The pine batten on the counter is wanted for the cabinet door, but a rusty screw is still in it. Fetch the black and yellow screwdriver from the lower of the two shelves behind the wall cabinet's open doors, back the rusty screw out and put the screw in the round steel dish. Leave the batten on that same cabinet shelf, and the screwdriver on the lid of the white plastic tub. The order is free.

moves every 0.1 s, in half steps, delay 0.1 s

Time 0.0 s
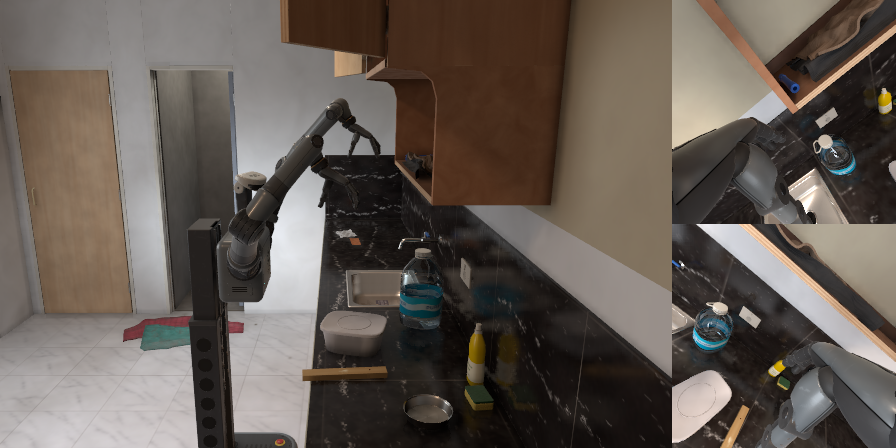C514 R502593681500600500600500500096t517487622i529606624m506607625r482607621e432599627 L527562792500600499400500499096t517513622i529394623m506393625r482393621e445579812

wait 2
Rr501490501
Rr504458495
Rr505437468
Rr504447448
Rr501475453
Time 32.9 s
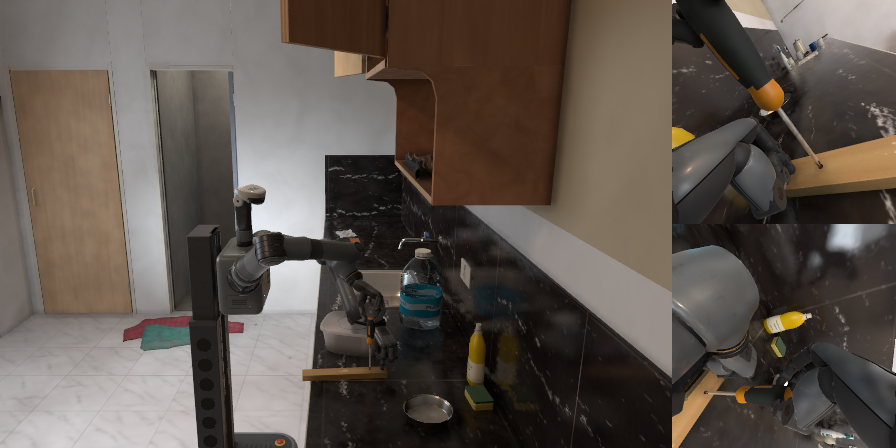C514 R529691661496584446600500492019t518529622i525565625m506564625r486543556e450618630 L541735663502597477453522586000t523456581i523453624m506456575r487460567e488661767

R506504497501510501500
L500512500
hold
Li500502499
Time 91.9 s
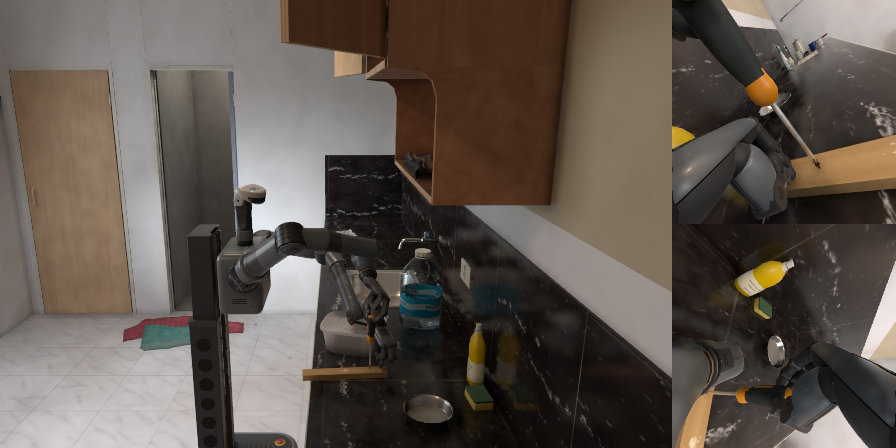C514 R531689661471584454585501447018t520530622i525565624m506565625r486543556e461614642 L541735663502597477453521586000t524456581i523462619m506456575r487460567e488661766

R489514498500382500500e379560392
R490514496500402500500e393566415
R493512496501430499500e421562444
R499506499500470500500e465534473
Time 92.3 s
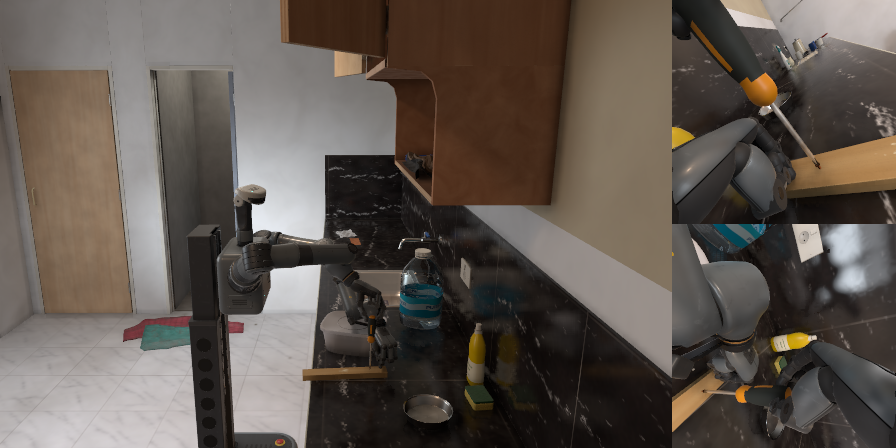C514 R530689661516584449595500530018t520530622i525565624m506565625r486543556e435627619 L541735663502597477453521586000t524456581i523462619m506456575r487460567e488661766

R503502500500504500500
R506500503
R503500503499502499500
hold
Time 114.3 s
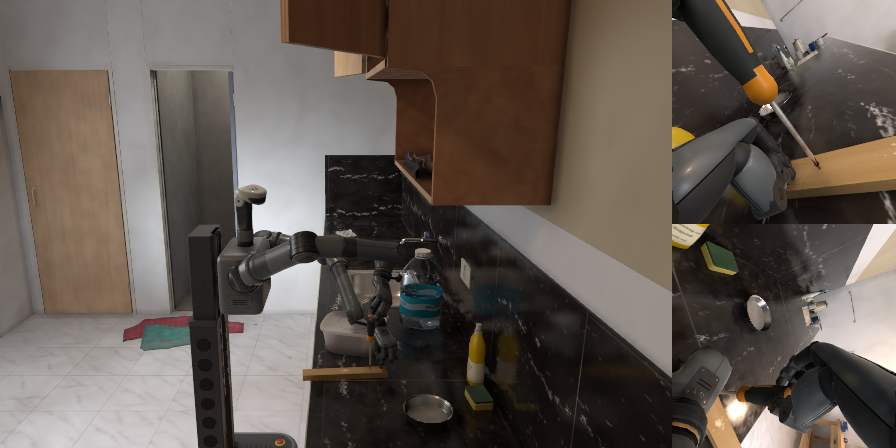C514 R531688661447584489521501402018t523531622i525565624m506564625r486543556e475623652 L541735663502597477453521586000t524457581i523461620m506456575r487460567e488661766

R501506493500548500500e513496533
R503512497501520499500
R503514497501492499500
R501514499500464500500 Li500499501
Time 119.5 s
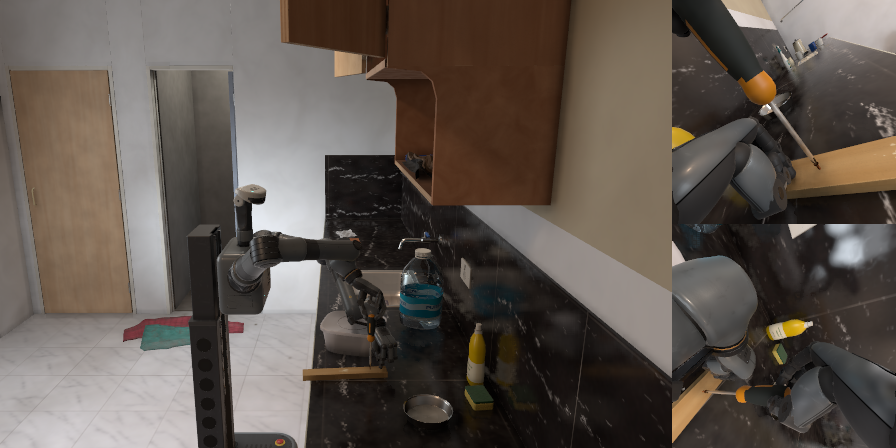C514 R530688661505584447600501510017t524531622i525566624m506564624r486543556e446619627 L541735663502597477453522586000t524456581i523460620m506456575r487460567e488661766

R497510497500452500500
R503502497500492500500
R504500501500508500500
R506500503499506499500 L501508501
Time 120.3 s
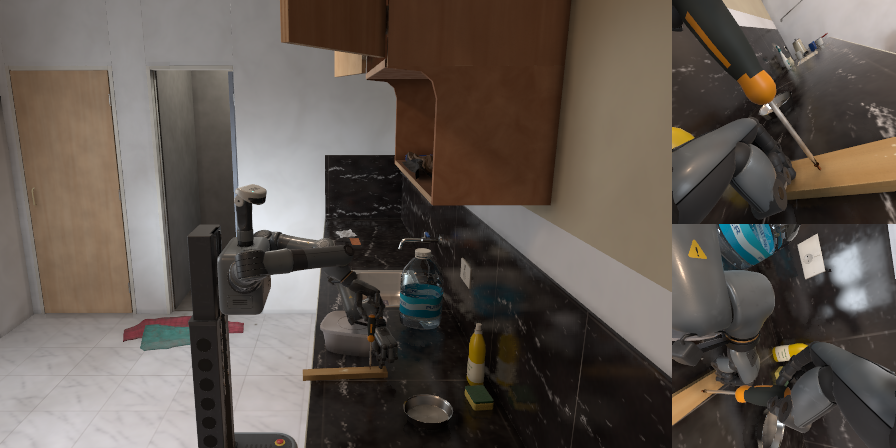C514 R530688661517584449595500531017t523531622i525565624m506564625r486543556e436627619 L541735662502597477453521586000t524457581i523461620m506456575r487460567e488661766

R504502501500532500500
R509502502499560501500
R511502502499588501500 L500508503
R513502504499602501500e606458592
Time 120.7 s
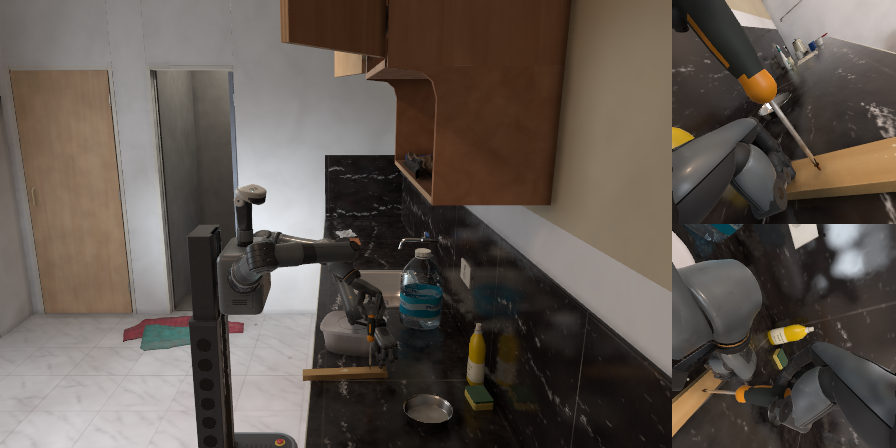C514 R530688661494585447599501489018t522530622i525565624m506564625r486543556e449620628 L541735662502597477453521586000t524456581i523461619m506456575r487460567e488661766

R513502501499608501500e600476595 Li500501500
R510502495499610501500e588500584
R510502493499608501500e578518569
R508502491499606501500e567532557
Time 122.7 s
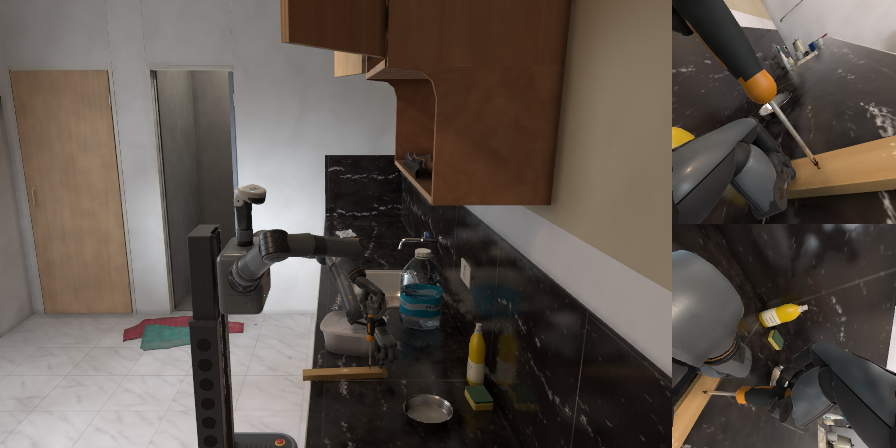C514 R530688662494584447599500490018t522530623i525564624m506564624r486543556e452616633 L541735663502597477453522586000t524456581i523461620m506456575r487460567e488661766

R493514493500416500500e406566430
R497510497500452500500
R501502499500492500500
R504500501500508500500
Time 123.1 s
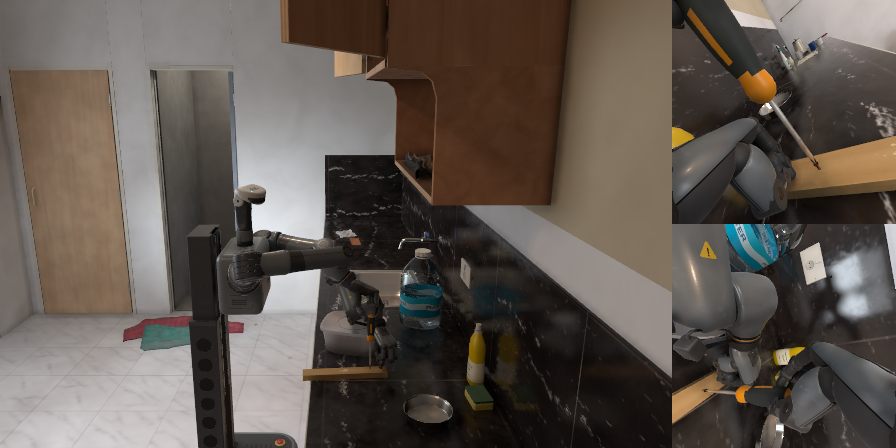C514 R529688661518585450594500534018t522530623i525564624m506563624r486543556e434628618 L541735663502597477453521586000t524456581i523462619m506456575r487460567e488661766

hold
R501500501499500499500
hold
Li500499500
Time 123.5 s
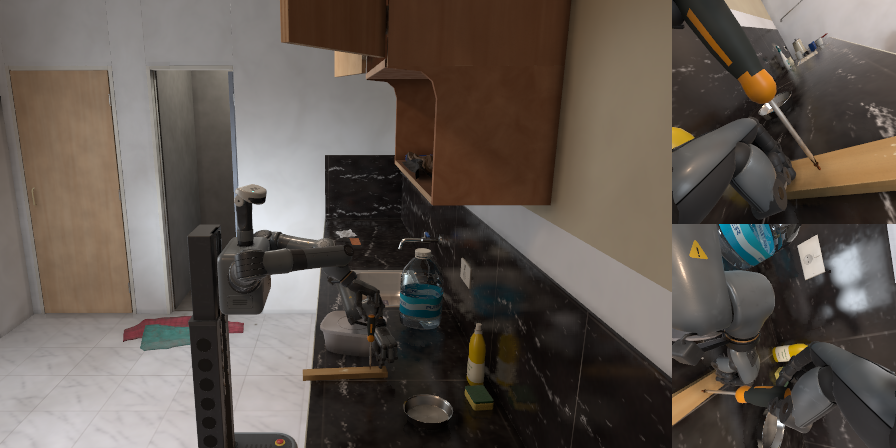C514 R529688661517584449595500532018t521530623i525564624m506564624r486543556e435627619 L541735662502597477453521586000t524456581i523462619m506456575r487460567e488661766

R503500503500512500500
R504502501499534501500
R509504502499560501500
R511504502499586501500e595444580 Li500500501
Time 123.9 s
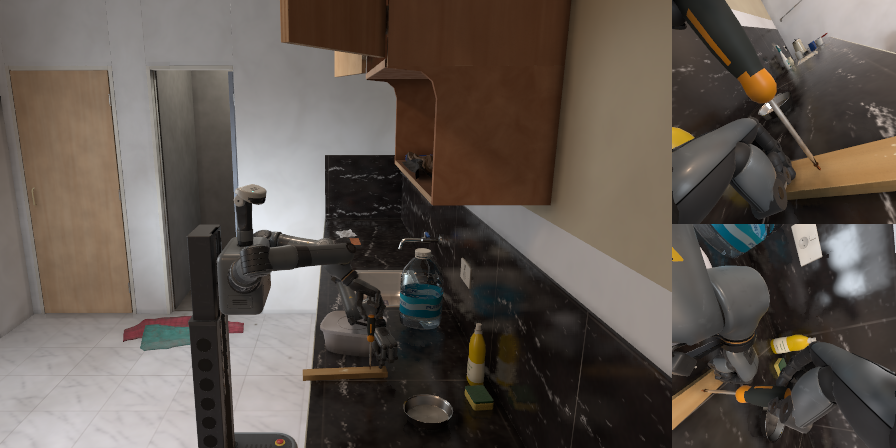C514 R530688661504585447600500507018t521530623i525564624m506564624r486543556e444622624 L541735662502597477453521586000t524456581i523461619m506456575r487460567e488661766

R513504501499602501500e603454595
R513504498499608501500e599478594 Li500501500
R511504497500610503500
R510504493500608503500 Li500500499
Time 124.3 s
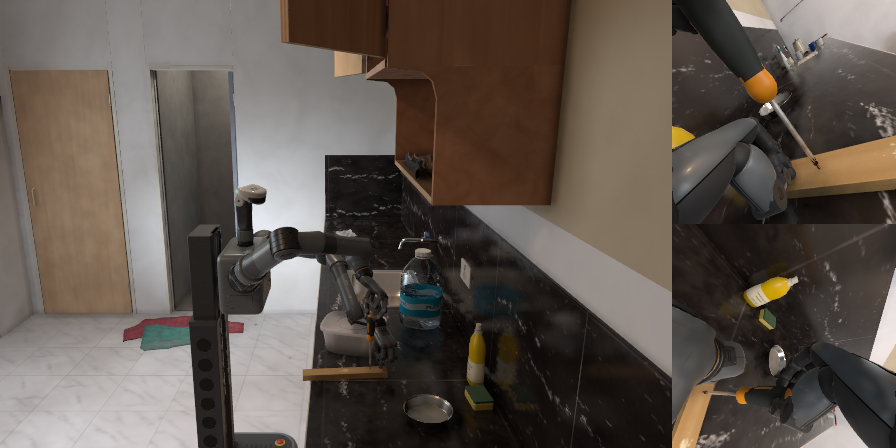C514 R531688661469584456582500442018t520529623i525564624m506564624r486543556e460616639 L541735663502597477453521586000t524457581i523461620m506456575r487460567e488661766

R508504491500608503500
R505504488500608503500 Li500499500
R504504490500596503500e543534536
R502504491500574503500e526510540 Li500500501
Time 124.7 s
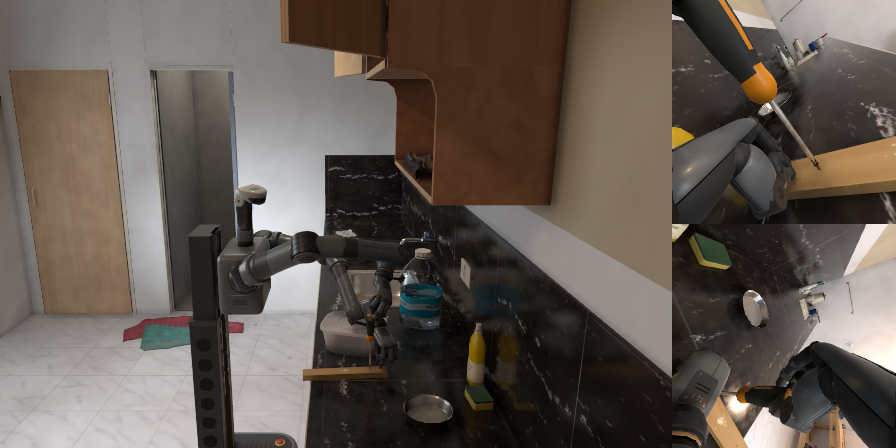C514 R531688660447584492515500401018t520529623i525563624m506564624r486543556e475622651 L541735662502597477453521586000t524456581i523461619m506456575r487460567e488661766

R501508496501548501500e513498533
R501514499 Li500501500
R501516499503492500500t506542478i498481493
R501516499503466500500 Li500501499
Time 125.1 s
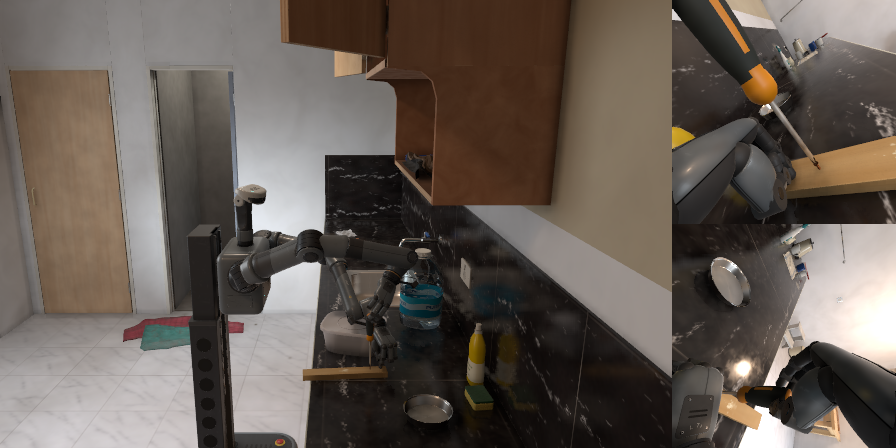C514 R531688661446584507487499401018t518529623i525562623m506564624r486543556e479623658 L541735663502597477453521586000t524457581i523461620m506456575r487460567e488661766

R501516501503436500500
R500516506503406500500
R495516509503390500500t504541479
R492518506503384500500e435476429 Li500501500
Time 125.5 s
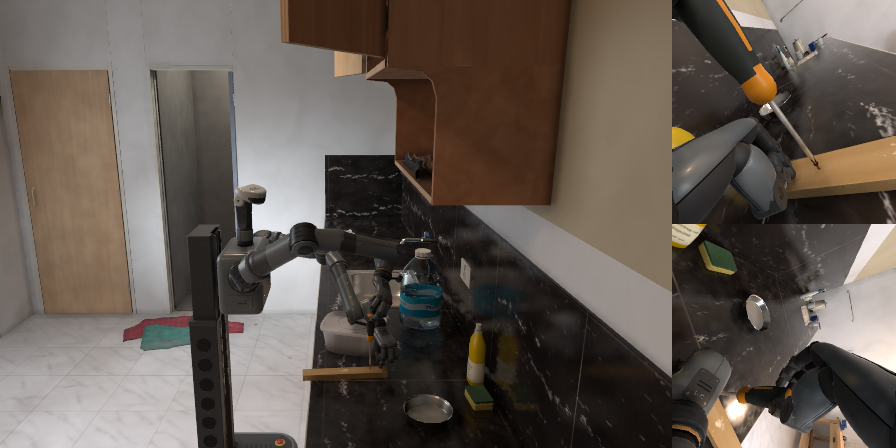C514 R531688661450584478539499408018t521529623i525564624m506563624r486543556e474617656 L541735663502597477453521586000t524456581i523461620m506456575r487460567e488661766

R492516503503382500500e427498403
R492516500501382501500 Li500502499
R489518498501382501500e400534387
R487516496501382501500e385564380
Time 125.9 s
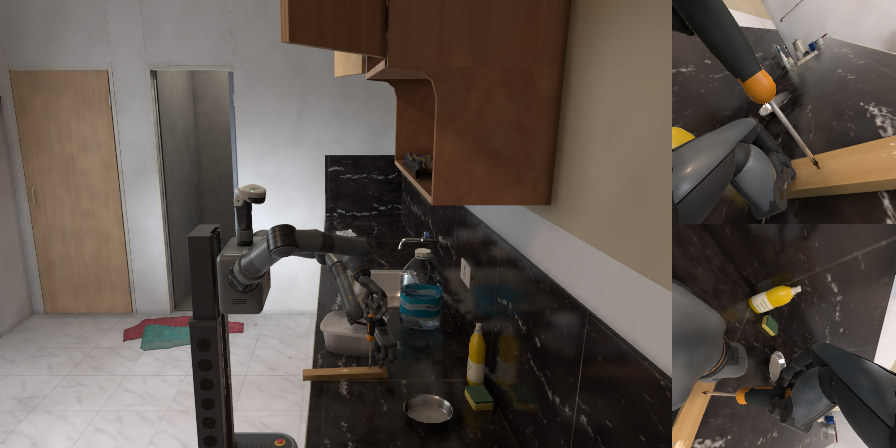C514 R531688662483584448595500469018t521530623i525564624m506564624r486543556e458614639 L541735663502597477453521586000t524456581i523462619m506456575r487460567e488661766

R488516495501394501500e385574400
R493514493500416500500e405566432
R497510494500452500500
R501504499501492501500
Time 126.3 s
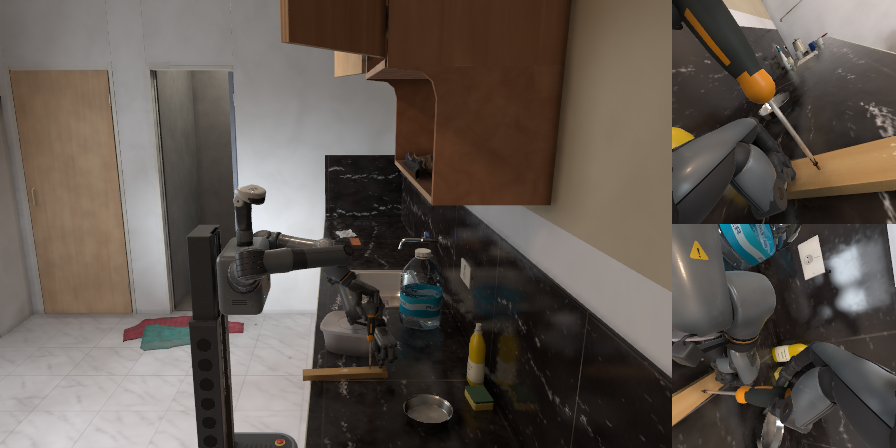C514 R529688661520584450593500537018t521530623i525564624m506564624r486543556e434628618 L541735663502597477453521586000t524456581i523462619m506456575r487460567e488661766

R504502501500510503500
R504502501
R501502499500500500500
hold
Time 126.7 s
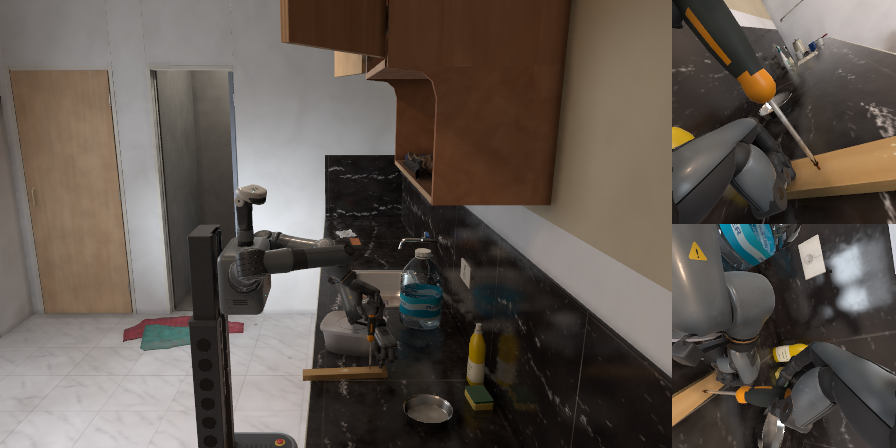C514 R530688661516585449595501531018t521530623i525564624m506564624r486543556e435627619 L541735663502597477453521586000t524456581i523462619m506456575r487460567e488661766

hold
R504502501497522500500
R507502504499548501500 Li500499501
R510502504499574501500
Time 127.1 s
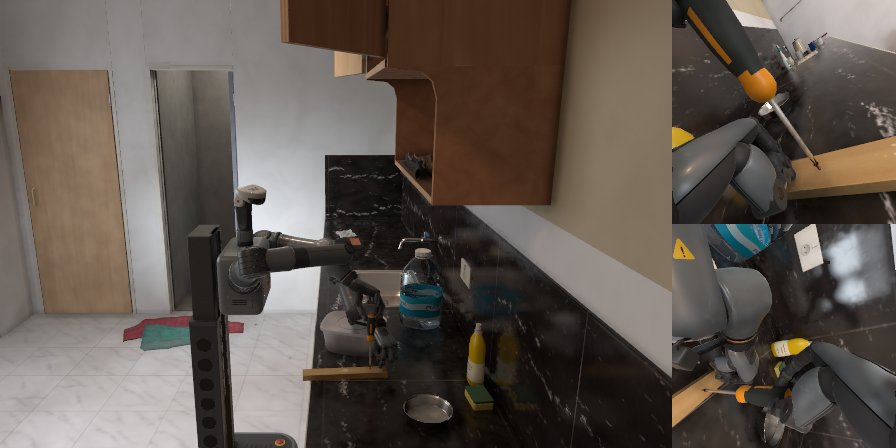C514 R530688661507585447599500514018t521530623i525564624m506564624r486543556e441623623 L541735663502597477453521586000t524456581i523463619m506456575r487460567e488661766

R513504501499596501500e603450586
R514504499499606501500e605464596
R511504497499608501500e594490589 Li500499500
R510504493500610503500e584512577
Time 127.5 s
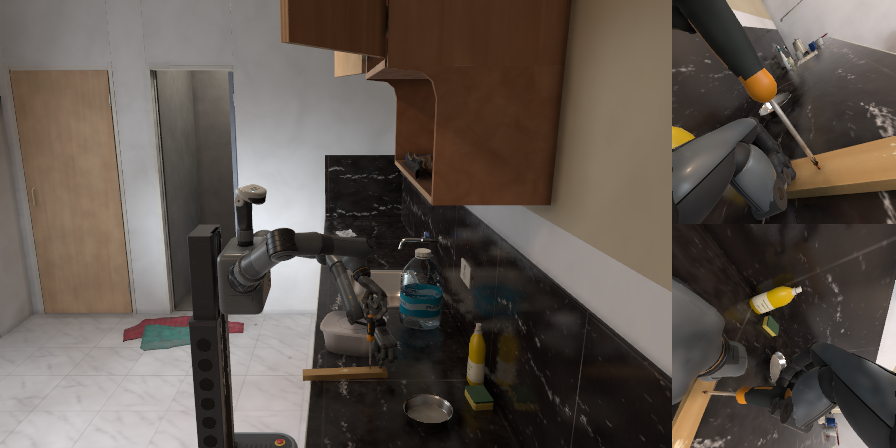C514 R531688661469584456582500442018t520529623i525564624m506564624r486543556e462616641 L541735663502597477453521586000t524457581i523462619m506456575r487460567e488661766

R508504491500608503500 Li500498501
R507504490500608503500
R505504488500604503500 Li500498501
R504504490500584503500e534524537
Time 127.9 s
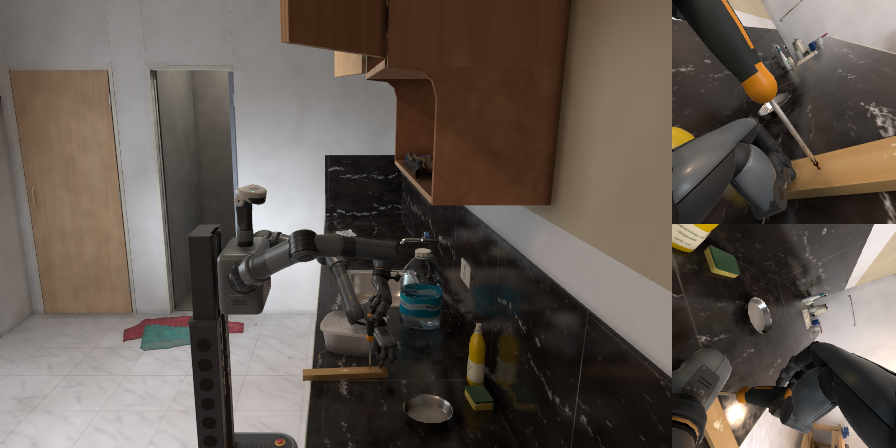C514 R531688661448584487524500403018t520529623i525564624m506564624r486543556e473621650 L541735663502597477453521586000t524456581i523462619m506456575r487460567e488661766

R501506493501562501500e520500540
R501510496503534500500
R501516499503508500500
R503516500503478500500 Li500499501
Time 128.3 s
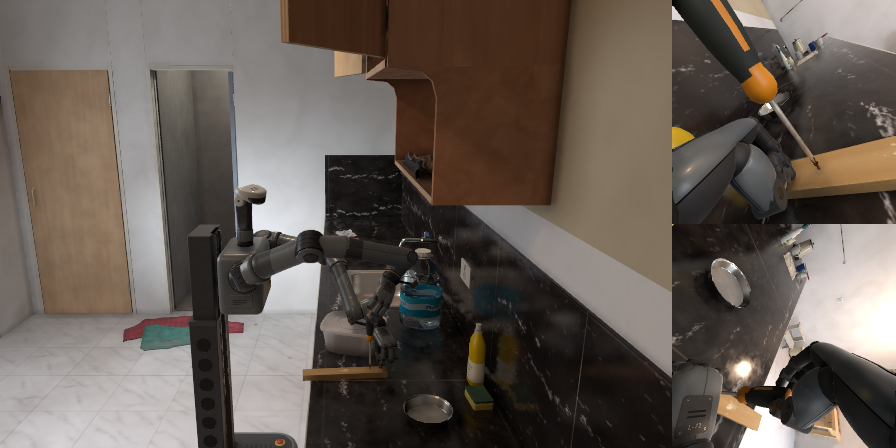C514 R531688660446584507486499401018t518529623i525563624m506564624r486543556e479624657 L541735663502597477453521586000t524456581i523461619m506456575r487460567e488661766

R503516503503450500500t506542478e483472498
R500516506503420500500e466456490 Li500500501
R498516509503398500500e449450472 Li500500501
R493516507504386501500e440466442
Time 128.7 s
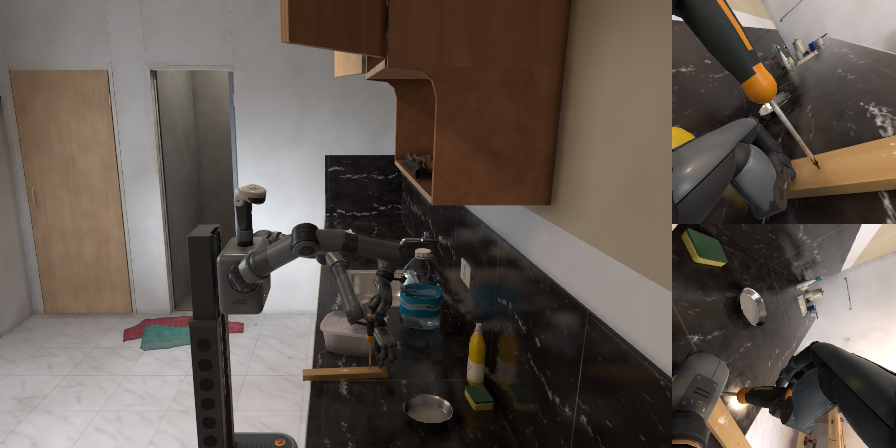C514 R531688661449584483530499404018t520529623i525563624m506564624r486543556e475618657 L541735663502597477453521586000t524457581i523461620m506456575r487460567e488661766

R492518503503384503500t502541479i498480492e432492408 Li500501499
R493516499503382500500e421506397 Li500503498
R491516498503382500500e405520391
R487516499501382501500e392550381
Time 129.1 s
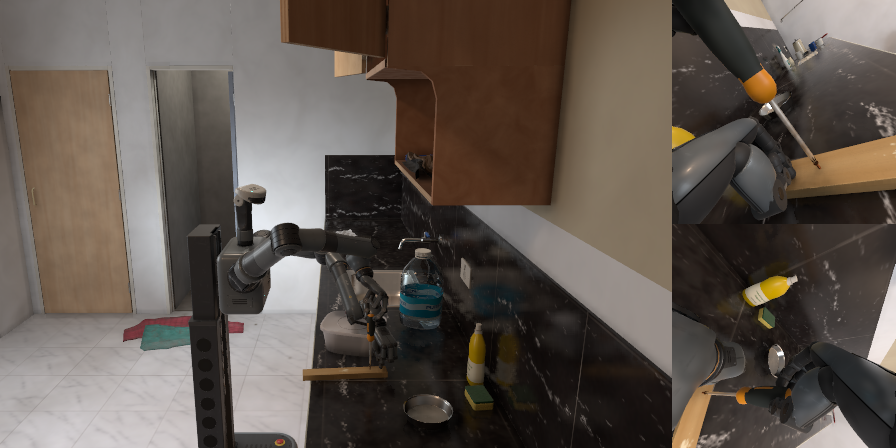C514 R531688662478584451591499459018t520530623i525564624m506564624r486543556e461613642 L541735663502597477453521586000t524457581i523461620m506456575r487460567e488661766

R487514496501386501500e383572387
R490514493501406501500
R494512492500432500500
R498506496499474501500
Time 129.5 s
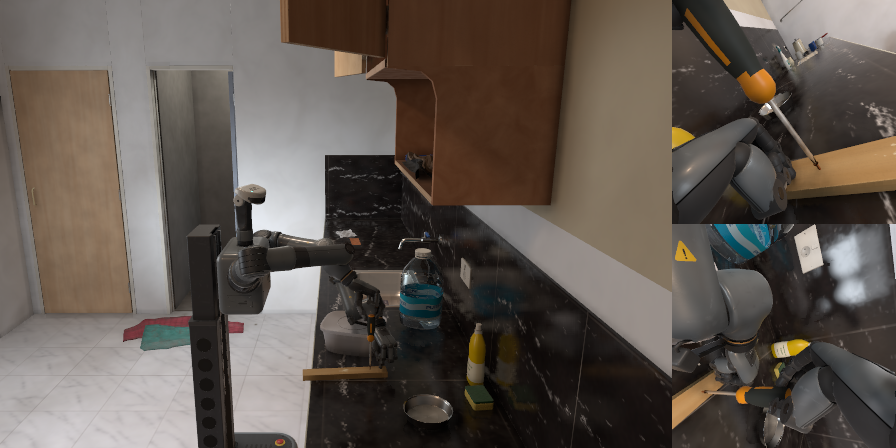C514 R529688661517584449595499531018t520530623i525564624m506564624r486543556e438625620 L541735663502597477453521586000t524457581i523461620m506456575r487460567e488661766

R503502500500506503500
R506500503501510501500
R503500500
Li500500501
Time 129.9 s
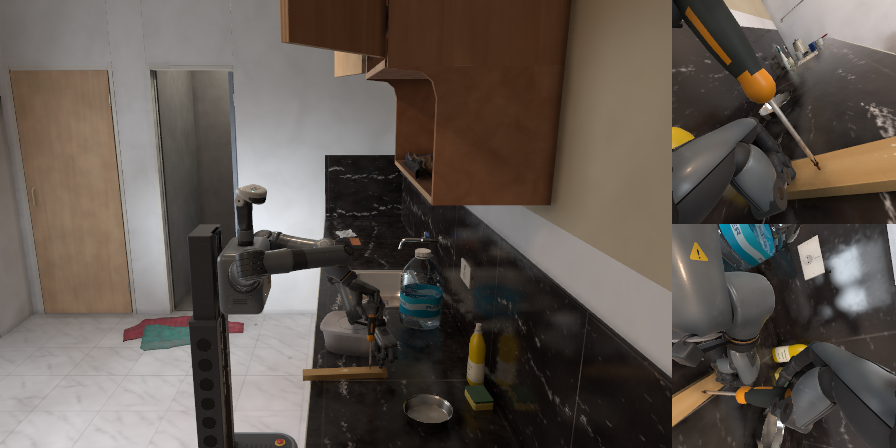C514 R530688662517585449595500531018t520530623i525564624m506564624r486543556e435627619 L541735663502597477453521586000t524457581i523461620m506456575r487460567e488661766

hold
R501500501499502501500
R506502503499522501500
R507502501499546501500
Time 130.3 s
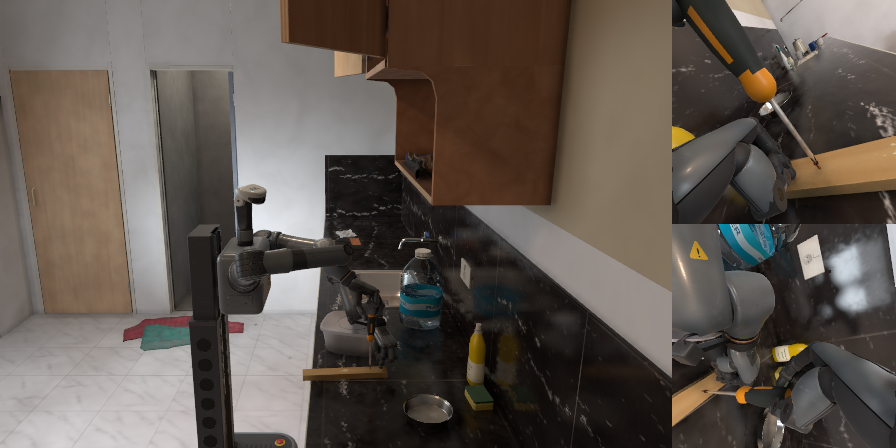C514 R529688661514585448597500525018t520529623i525564624m506564624r486543556e438625620 L541735663502597477453521586000t524458581i523460621m506456575r487460567e488661767

R510502501500576503500e584444569 Li500500499
R513502501500598503500e601446591 Li500499500
R514502499497606503500e605466596 Li500498501
R513502498497606503500e596490588 Li500497502
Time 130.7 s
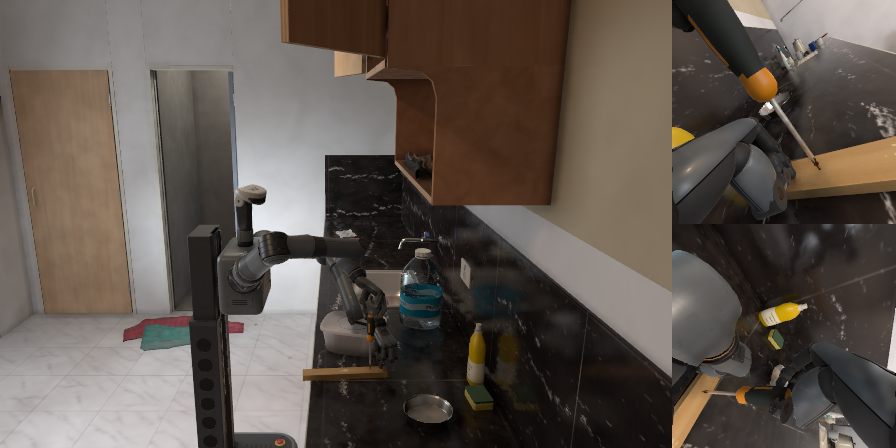C514 R531688661478585451591501460018t520529623i525563624m506564624r486543556e457616637 L542735663502597477453521586000t524457581i523461620m506456575r487460567e488661766

R508502494499608501500e584510577
R508502491499608501500e571526562
R507502490500608503500e562538551
R507504490500602503500e550542538 Li500497501
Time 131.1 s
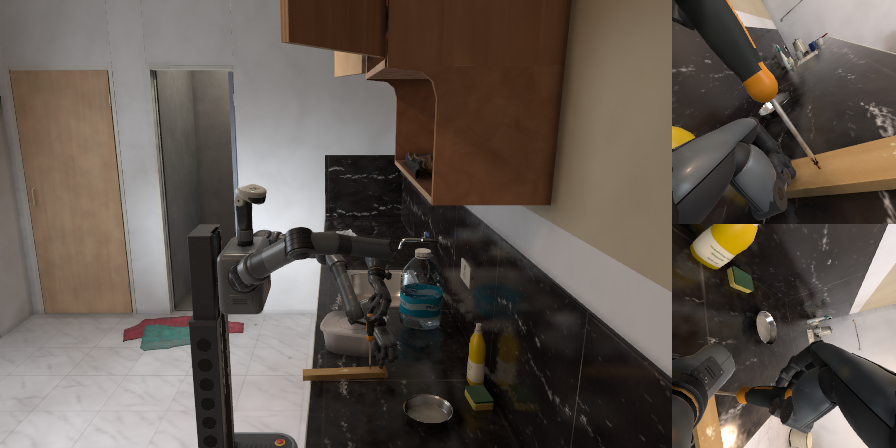C514 R531688661451584477542500409018t520529623i525563624m506564624r486543556e470618648 L541735663502597477453521586000t524457581i523460621m506456575r487460567e488661767

R504504490500584503500e533524535
R502504491501560501500e518502536 Li500496502
R503508494503532500500e507498522 Li500495502
R503512497503506500500
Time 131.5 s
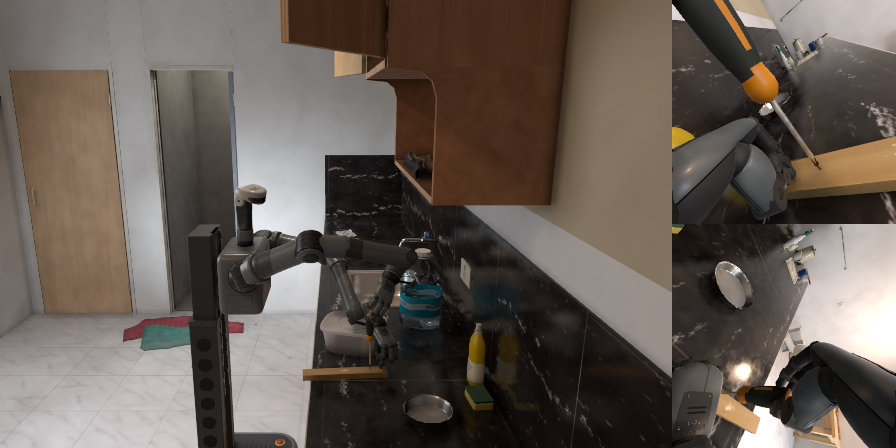C514 R531688660446584507487500401018t518529623i525563624m506564624r486543556e478623657 L542735663502597477453521586000t524457581i523460621m506456575r487460567e488661766

R503514500501476501500 Li500495501
R501514501503450500500t505542478 Li500497500
R500512506503420500500
R497512506503396500500 Li500497501
